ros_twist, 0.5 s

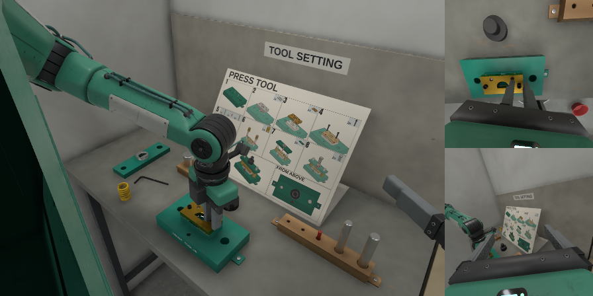R 526 -19 316, 39 92 -7, 92 -40 -5, 110. L 378 275 73, -2 -1 -100, 2 -100 1, 19. Base. Camera 150 -91 555, 47 68 -56, 82 -57 0

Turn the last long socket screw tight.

right_twist: {linear: {x: -0.001, y: 0.001, z: 0.000}, angular: {x: 0.00, y: 0.00, z: 0.00}}
right_gripper: {position: 0.110}
left_twist: {linear: {x: 0.002, y: 0.000, z: 0.004}, angular: {x: 0.03, y: 0.02, z: 1.83}}
left_gripper: {position: 0.019}
cmd_vel: {linear: {x: 0.000, y: 0.000}, angular: {z: 0.000}}
